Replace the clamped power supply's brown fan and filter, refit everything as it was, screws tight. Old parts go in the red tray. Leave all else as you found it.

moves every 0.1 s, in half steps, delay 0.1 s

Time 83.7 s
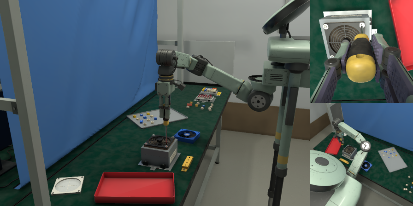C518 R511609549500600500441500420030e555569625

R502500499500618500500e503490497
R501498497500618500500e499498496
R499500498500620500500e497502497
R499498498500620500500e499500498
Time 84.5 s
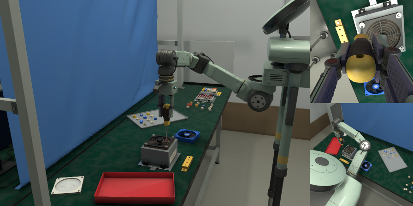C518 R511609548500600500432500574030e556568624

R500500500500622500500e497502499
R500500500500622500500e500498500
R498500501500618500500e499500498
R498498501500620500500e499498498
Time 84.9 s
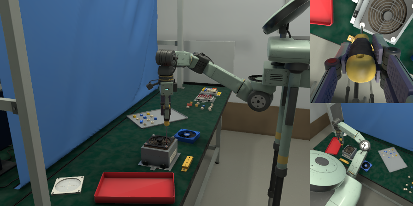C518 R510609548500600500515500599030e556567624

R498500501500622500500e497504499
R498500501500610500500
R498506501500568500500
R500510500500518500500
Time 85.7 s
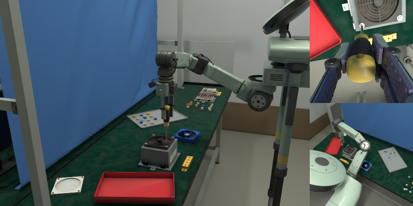C518 R510610548500600500534500594030e554571624

R500502500500380500500
R500502500500378500500
R500502500500378500500
R501502502500380500500e494516500
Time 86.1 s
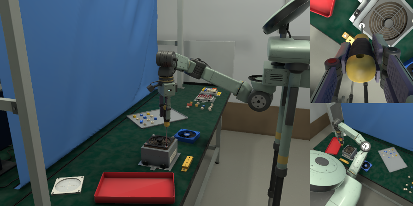C518 R511610548500600500448500585030e551577624

R501502502500380500500e501500504
R501502502500380500500
R501502502500380500500e501500504
R501502502500378500500e503498503
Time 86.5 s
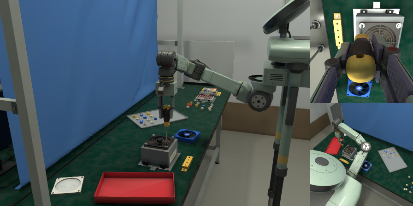C518 R511610549500600500401500513030e551577624

R499502503500380500500
R499502503500380500500e501500504
R499502503500380500500
R499502503500382500500e503494503
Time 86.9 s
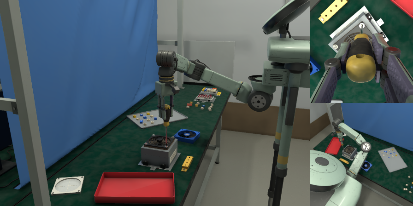C518 R511610549500600500428500431030e551578625

R498502501500382500500e503496501
R498502501500380500500e500502500
R497502499500380500500e499500498
R497502499500380500500
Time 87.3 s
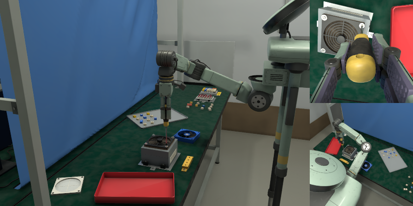C518 R510610549500600500506500400030e551577625

R497502499500378500500
R497502499500388500500
R498502501500432500500
R500502500500474500500
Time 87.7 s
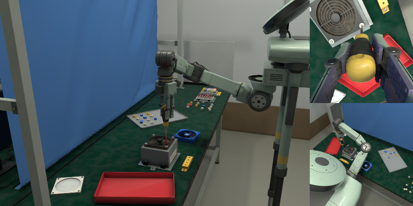C518 R510610549500600500572500431030e549581624

hold
hold
R500496500
R500490500500510500500
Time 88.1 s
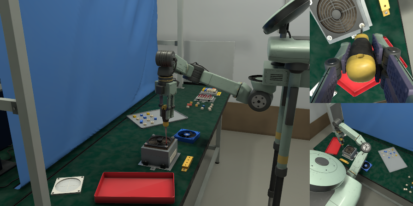C518 R510610549500600500574500433030e549581624

R502490499500550500500
R502494499500594500500
R502498499500614500500
R502500499500618500500e517466507
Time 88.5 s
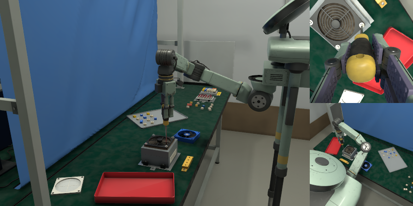C518 R510609549500600500526500403030e551577624

R503500501500620500500
R503498501500620500500
R502500499500618500500
R499500498500622500500
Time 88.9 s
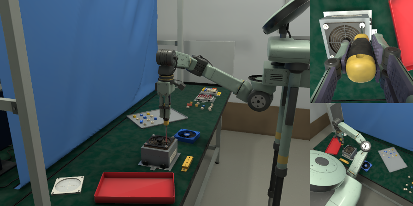C518 R511609549500600500442500419030e555570625

R499498498500622500500e506488498
R501498497498618501500
R501500497500618500500e500502500
R500498500500618500500e499500498
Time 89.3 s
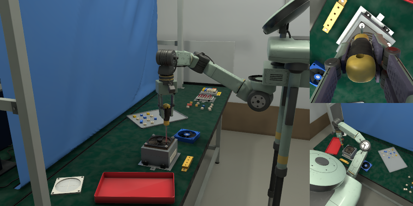C518 R511609549500600500400500495030e556567624

R499500498500620500500e497504499
R499500498500620500500e501496497
R499500498500618500500e497502497
R497498499500620500500e499498498
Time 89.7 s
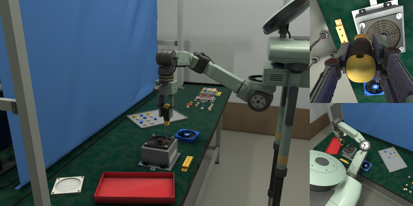C518 R511609548500600500432500574030e556567624

R498500501500622500500e497504499
R498500501500620500500e501496497
R498500501500618500500e497502499
R498498501500618500500e499496498
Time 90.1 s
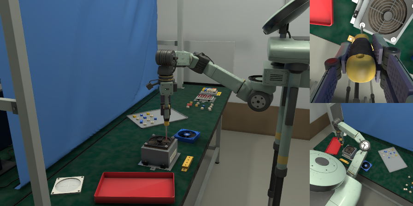C518 R510609548500600500514500599030e556567624

R498500501500622500500e497504499
R498500501500614500500
R500500500500570500500e502496499
hold
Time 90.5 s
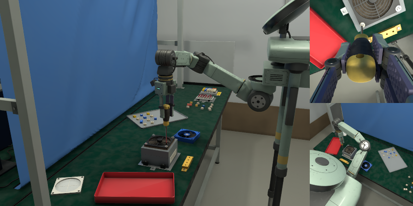C518 R510609549500600500578500562030e556567624

hold
hold
R501506502
R501510502500492500500
R500508500500452500500
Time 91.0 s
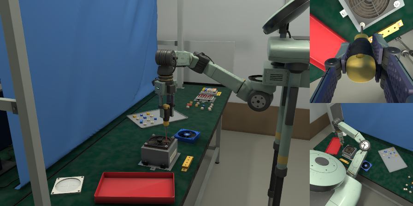C518 R510610549500600500579500562030e556568624

R501502497500408500500
R502502499500386500500
R502502499500380500500
R502502499500378500500
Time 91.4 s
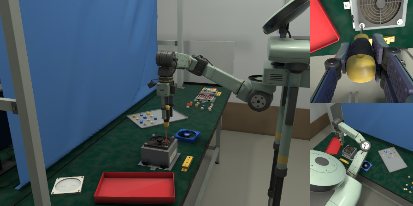C518 R510610549500600500524500597030e553573625

R502502499502378499500
R502502499502382499500e495510497
R503502501500382500500
R501502502500382500500e497510503
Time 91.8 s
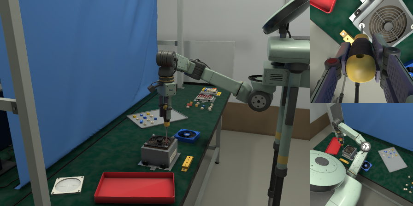C518 R511610548500600500439499579030e551577624

R501502502500380500500e503496503
R501502502502380499500
R501502502500382500500e501500502
R499502503500380500500e501498504
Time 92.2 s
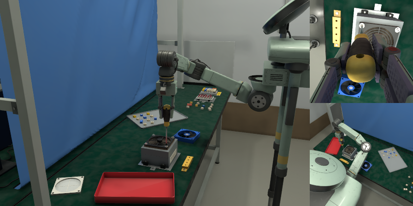C518 R511610549500600500400500503030e551577625

R499502503500378500500e501500502
R499502503500380500500e503496501
R499502503500380500500
R498502501500382500500e500500500
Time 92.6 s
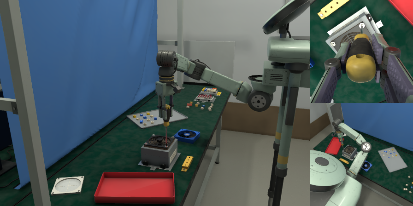C518 R511610549500600499435499424030e551578625

R498502501502382499500e501494497
R498502501501380502500
R497502499500382500500e500500500
R497502499500380500500
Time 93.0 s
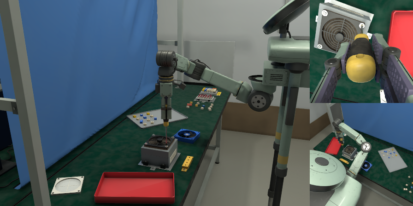C518 R510610550500600499518499402030e551577625

R497502499500390500500
R497502499500428500500
R500502500500474500500
hold
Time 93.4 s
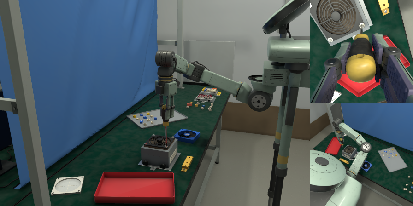C518 R510610549500600500573499432030e550580624

R500502500
hold
R500496500
R500492500500508500500
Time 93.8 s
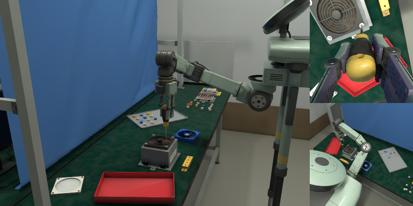C518 R510610549500600500574500433030e550580624

R500492500500550500500
R502496499500594500500
R502498499500614500500
R503498501500620500500e518462504
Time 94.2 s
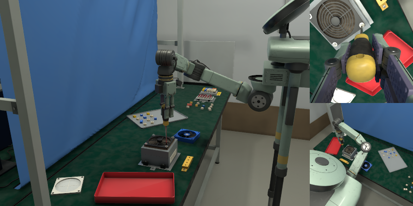C518 R510609549500600500536500407030e552576625

R503498501500620500500
R502498499500620500500
R501498497500620500500
R500498500500618500500e506490500
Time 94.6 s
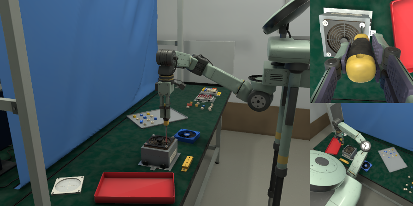C518 R511609549500600500450500413030e556568625

R502500499500620500500e503498501
R499500498500620500500e498504501
R499500498500622500500e503496501
R501500497500618500500e498502501
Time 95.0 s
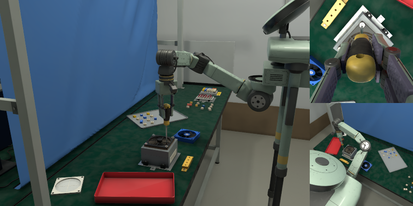C518 R511609549500600500401500484030e556568625

R499498498500620500500e499498498
R499498498500620500500e497504499
R499500498500618500500e501498497
R499500498500620500500e497504499
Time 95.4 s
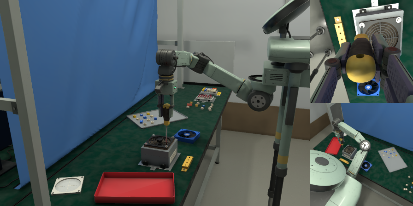C518 R511609549500600500425500566030e556568624

R498498501500620500500e499498498
R498500501500618500500e497502499
R498500501500618500500e501498497
R498500501500620500500e497504499
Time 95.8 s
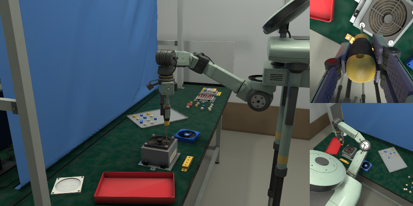C518 R510609549500600500504500600030e555568624

R498500501500620500500
R498500501500612500500e499498498
R501498502500570500500e494512500
R500500500
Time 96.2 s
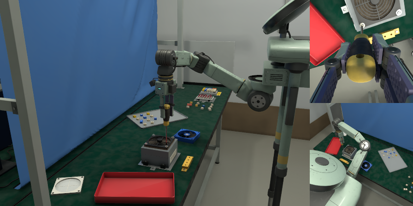C518 R510609549500600500576500565030e555569624

R500500500500504500500
hold
hold
R500506500
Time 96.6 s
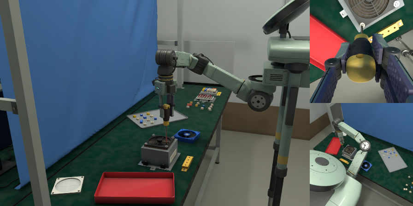C518 R510609549500600500579500561030e555569624

R500512500500492500500
R499508498500450500500
R501504497500406500500
R501504497500384500500
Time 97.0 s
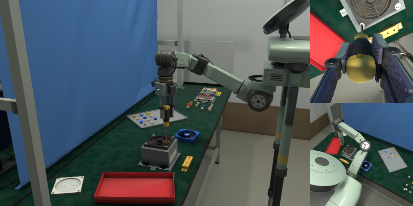C518 R510610549500600500562500579030e554572624

R502504499500382500500
R502504499500380500500
R502504499500380500500e492518501
R501504502500382500500e496508499
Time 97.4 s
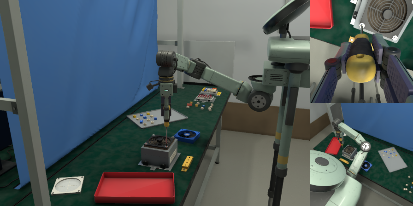C518 R511610548500600500479500598030e551577624

R501504502500380500500
R501504502500380500500e501500504
R501502502500378500500
R501502502500380500500e503496503
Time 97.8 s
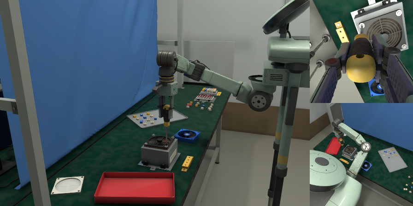C518 R511610549500600500411500546030e551578624

R501502502500380500500e503496503
R499502503500380500500
R499502503500380500500e501498502
R499502503500380500500
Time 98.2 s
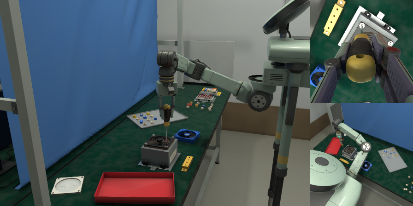C518 R511610549500600500409500459030e551577625

R499502503500382500500e503496501
R498502501500378500500e502496499
R498502501500382500500e499500498
R497502499500382500500e500500500
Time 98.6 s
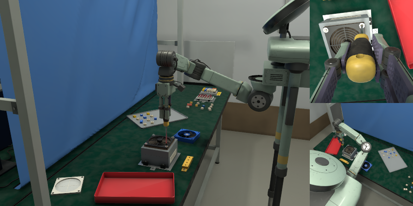C518 R511610549500600500475500403030e551577625

R497502499500382500500
R497502499500380500500
R497502499500386500500
R498502501500430500500
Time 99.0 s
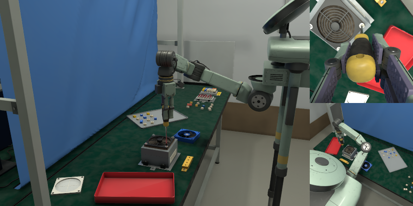C518 R510610549500600500558500419030e550581624

R500502500500476500500
hold
hold
R500496500
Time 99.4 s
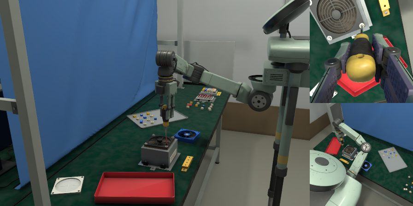C518 R510610549500600500574500433030e549581624

R498488501500506500500
R494484502500530500500
R491486503500560500500
R484492503500586500500
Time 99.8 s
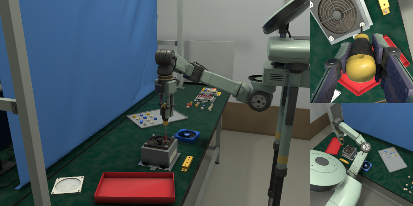C518 R509608550500600500563500422030e550579623

R481496506500602500500
R481500506500606500500
R479500507500608500500e513470500
R481498506500606500500e514468497
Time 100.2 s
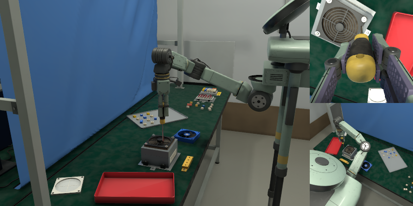C518 R505607551500600500494500400030e552574623

R480498509501610502500e511474496
R481500506501608502500
R479500507500608500500
R481498506498608501500
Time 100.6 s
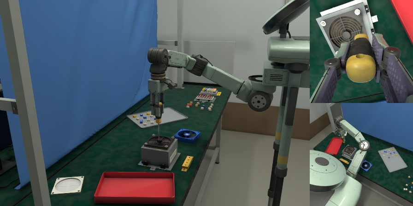C518 R501607552500600500424500435030e554569621

R481498506498608501500
R482500508501608502500e498500494
R481500506500608500500e493504492
R481500506500606500500
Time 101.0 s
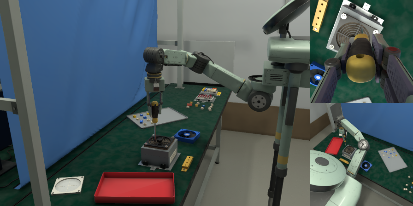C518 R497607554500600500400500510030e554568620

R479498507500608500500e497500491
R481498506500610500500e495504491
R479502507500608500500
R479500507501608502500
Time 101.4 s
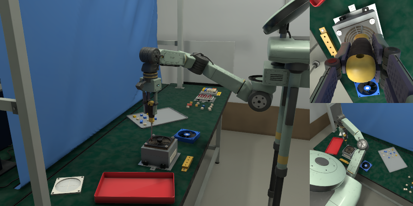C518 R492607555500600500438500579030e554567618

R481498506501608502500e495506491
R481498506500610500500e493508492
R481502506500604500500
R483506506500590500500
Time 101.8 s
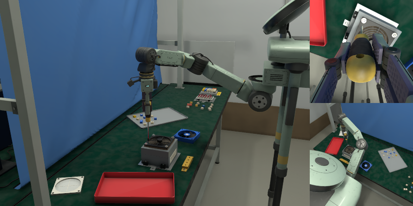C518 R488607557500600500514500599030e553566616

R489510504500570500500
R493508504500540500500
hold
hold
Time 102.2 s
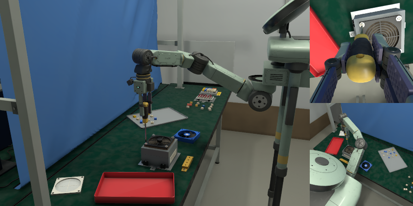C518 R486609558500600500553500585030e553566615

hold
R502504499
R502508499
R502510499
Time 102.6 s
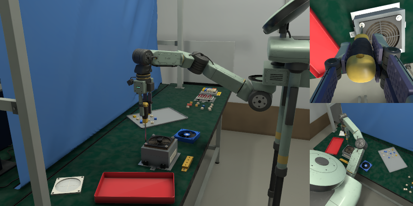C518 R486610557500600500553500585030e553566615

R500508500500492500500e492522507
R502504499500454500500e488532508
R500504500499412498500
R502502499499392498500
